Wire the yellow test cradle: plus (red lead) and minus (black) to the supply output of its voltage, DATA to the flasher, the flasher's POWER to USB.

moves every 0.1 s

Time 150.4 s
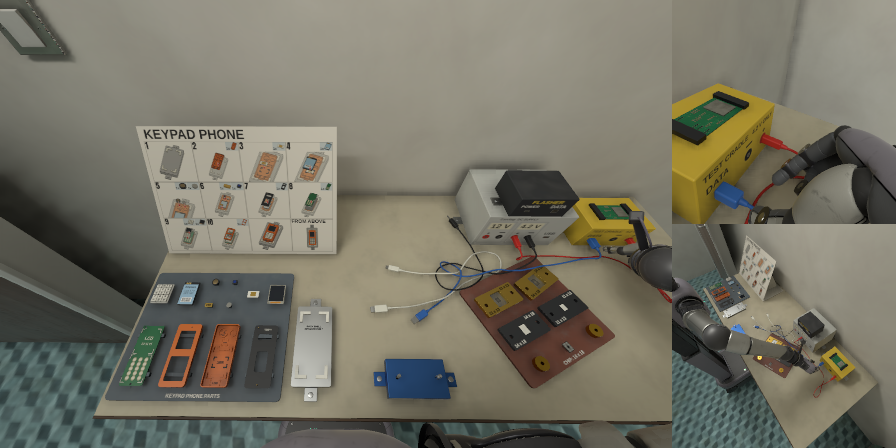C553 R657624328501579562600498501013t513521605i513557606m506536562r492534555e605546251

R461468455499503495500e470441488
R452474460499504494500e463443500
R442481472499504493500e458450516
R436486484499504493500e453458531
R431492497499503493500e446468546
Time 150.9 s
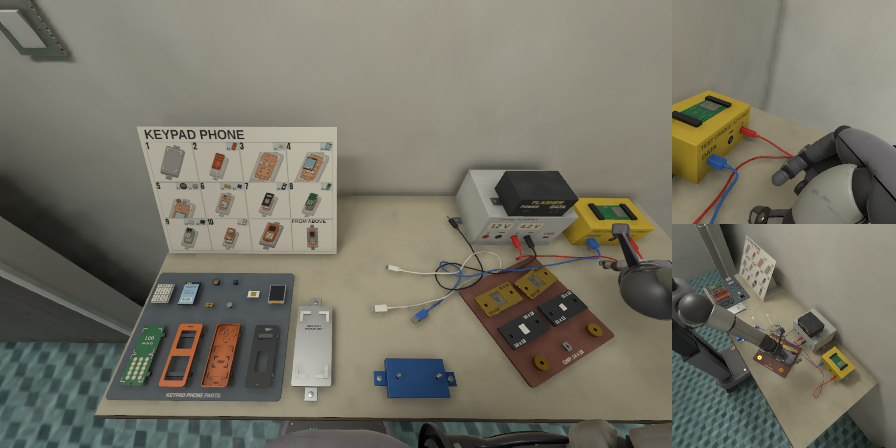C553 R636615315511579561599489496012t513522605i513557606m506536562r492534555e590524252

R430497506499503493500e445478552
R429501512499502493500e448488550
R431503515499502494500
R433505518499502494500
R435507522499503494500
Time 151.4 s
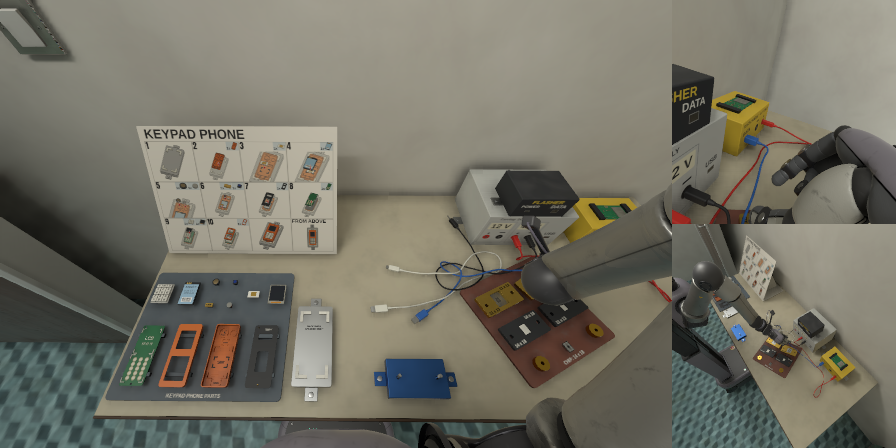C553 R608615320521578559598479492012t513522605i513557606m506536562r492534555e569517271

R437511527499503493500
R440514532499503493500
R445519538500502494500
R451522543500502495500
R457526547500502495500
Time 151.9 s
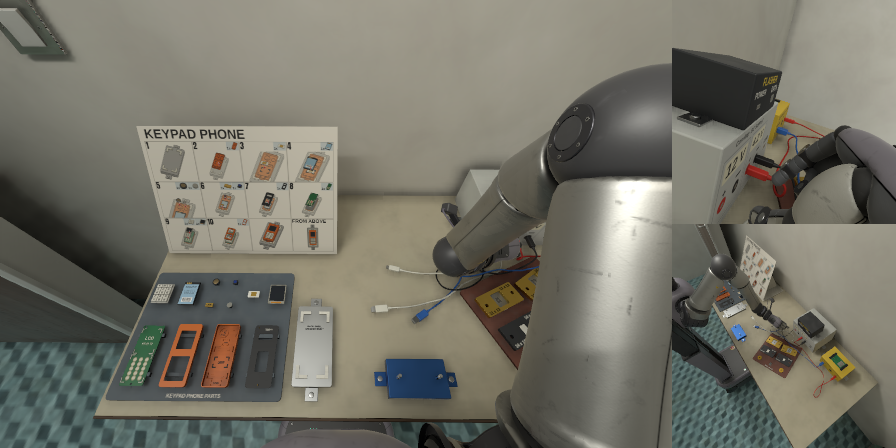C553 R586622335531576558595470488012t513522605i513557606m506536562r492534555e552526287

R462527548500502495500
R469524542
R476519532500501498500
R486510519
R493504508500500499500
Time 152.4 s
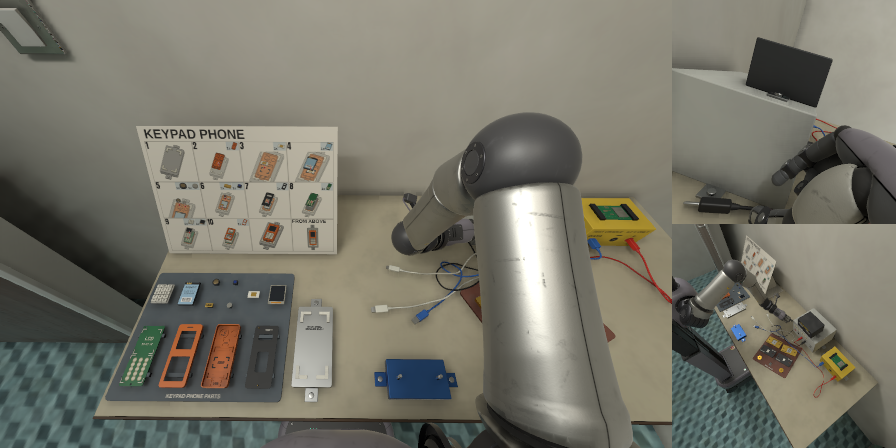C553 R575631349535574557593466486012t513522605i513557606m506536562r492534555e543539297

hold
hold
hold
R503503505500501502500i500498500
R507507512501502504500t500505499i501493499
R512513520502503508500t500502500i500498500
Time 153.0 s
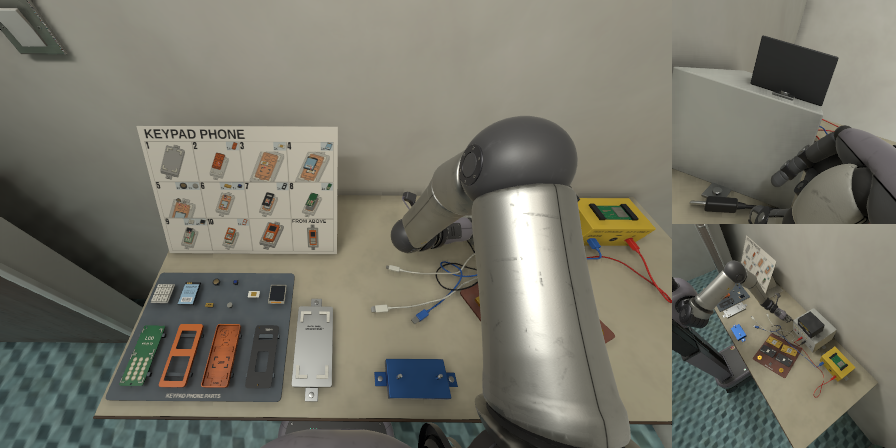C553 R576632351535575557593467486010t513522604i513554606m506536562r492534555e544541298

R515517525502504510500
R515519524502503509500
R511518519502502507500i500501500
R506516511
R502513505
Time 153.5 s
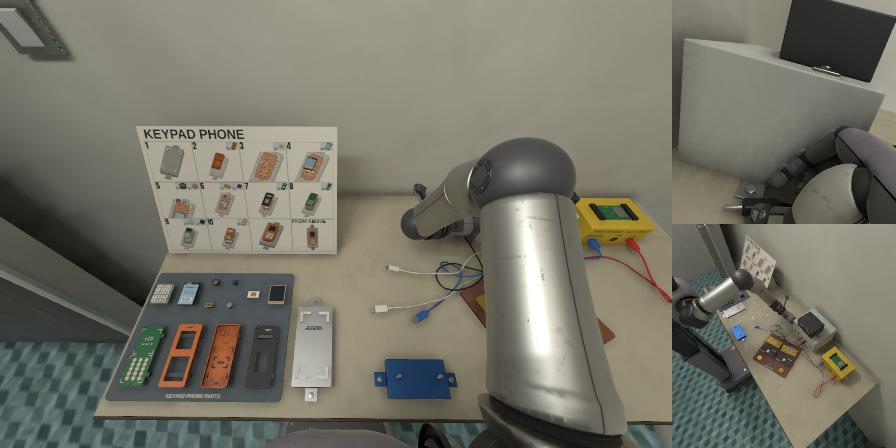C553 R581639360528577557596479481009t513523605i513554606m506536562r492534555e550548301

R500508502501498504500
R498503500501496508500
R496502499502494512500t499500500
R494501499502492513500
R491501499502491512500t498498501
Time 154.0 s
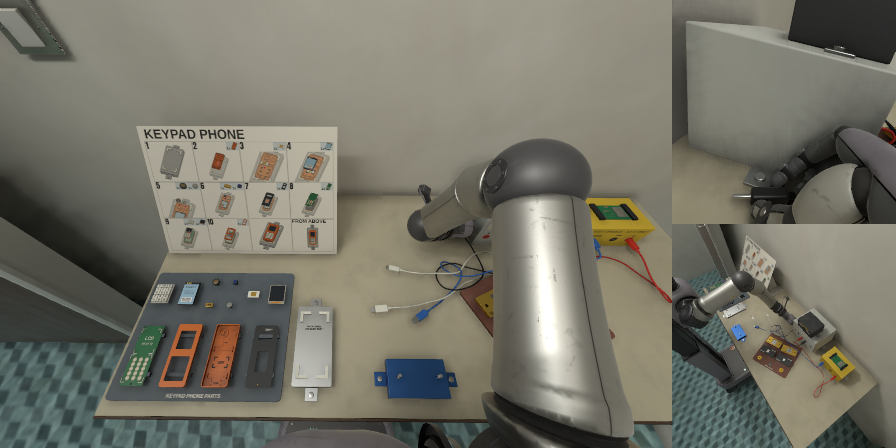C553 R580642361516578560599490486007t514526604i513554606m506536562r492534555e554547300

R489500499501489510500
R487500499500488507500
R486500499500488504500t498498500
R487500498500489501500t498498500
R488500497500490500500
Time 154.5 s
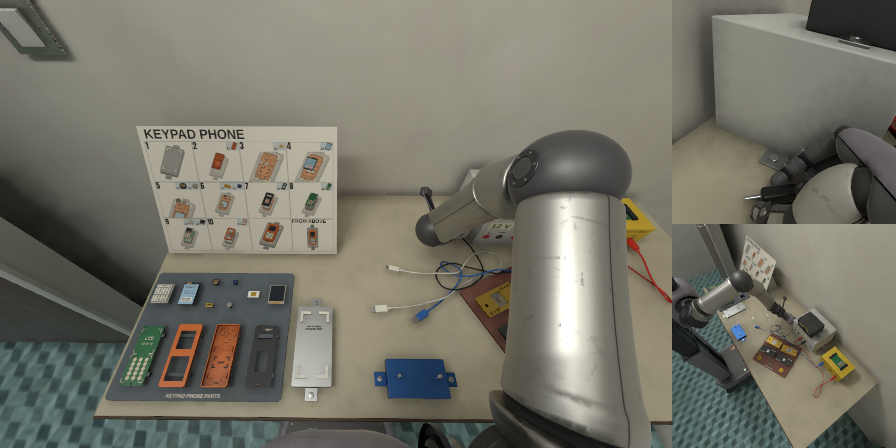C553 R574642360499579562600500502008t513525605i513555606m506536562r492534555e557544298

Rt497497500
hold
hold
hold
R501500498498493497500
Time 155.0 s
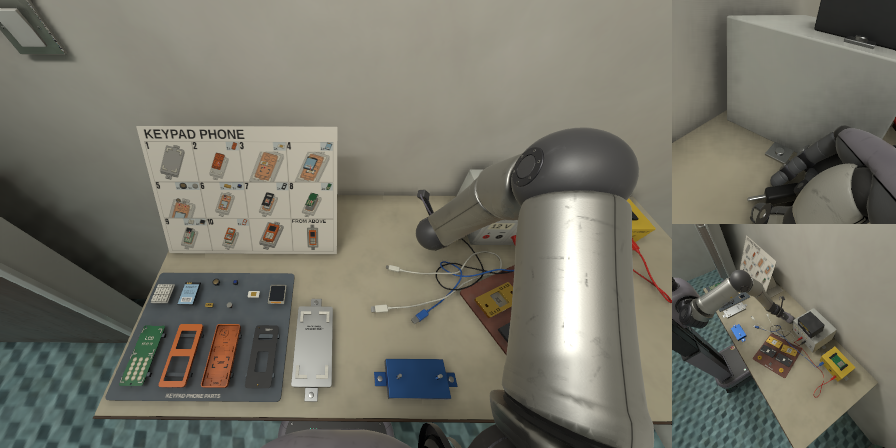C553 R572642360495579561600500508009t513524604i513555606m506536562r492534555e557543297

R503499497497486494500
R505499495496481492500
R506499494496480491500
R506499495496479490500
R506500495497480490500t498504500i500495500
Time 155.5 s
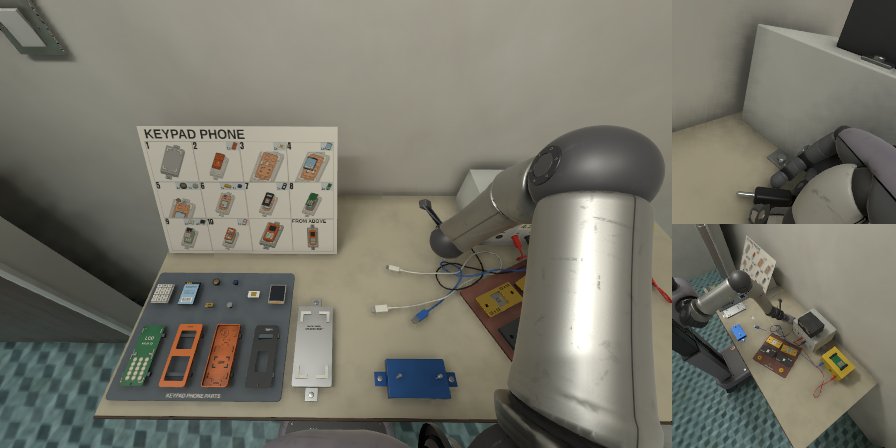C553 R574642358489583555593490534010t513523605i513554606m506536562r492534555e560541296

R504500496498486493500t499505500i500494500
R502501497t499506500i501494500
R501501499t498505500i501493500
R501501500t498501499i500497499
R501501500500500499500t499510496i502488495m500500499r500500499
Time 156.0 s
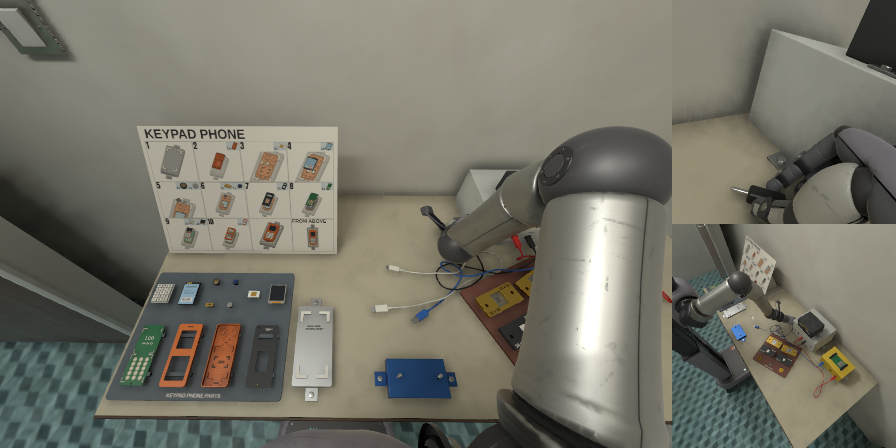C553 R575642357487584553589487543003t515527605i513548606m506536562r492534555e562541295

Rt500519492i504481490m500500497r500500498
Rt501526489i505477488r500500497
Rm500500497
Rm500500497r500500498
Rt500523490r500500498
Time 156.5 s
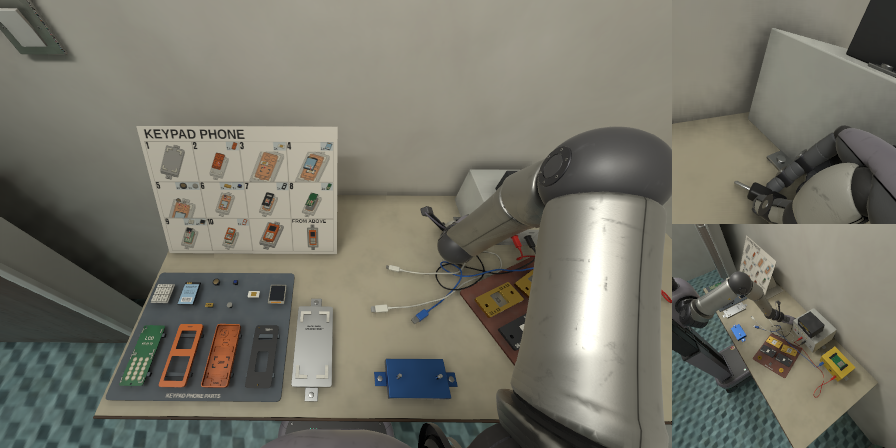C553 R575642357487584553589486543000t515529604i514546605m506537558r492534552e562541295

R498500499499501501500m500500497r500500498
R494500497498502503500
R493500496497502506500t500512496i502488495m500500499
R494499497496503509500t500499500i500499500m500500502r500500501
R497500498496502509500t500498500i500501500m500500502
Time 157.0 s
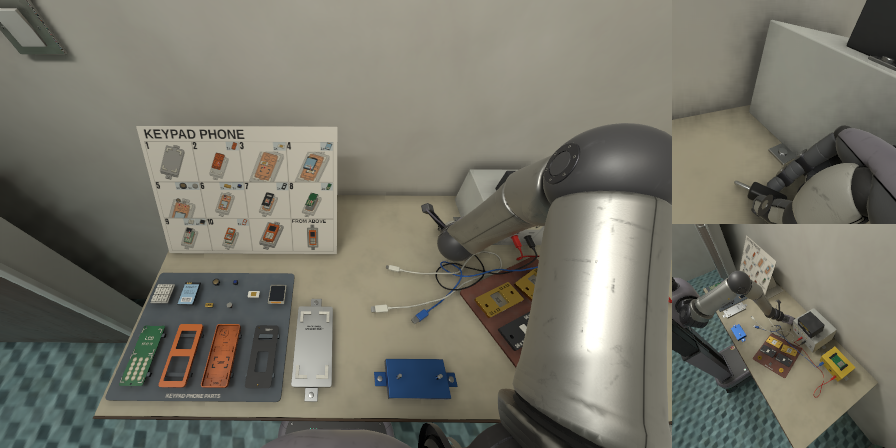C553 R574642356483585550591494541002t515528604i513548606m506537557r492534550e563540294

R499500498497502507500t500497500i500502500
R500501498t500498500
R500501497
Ri499501500
Ri499502500
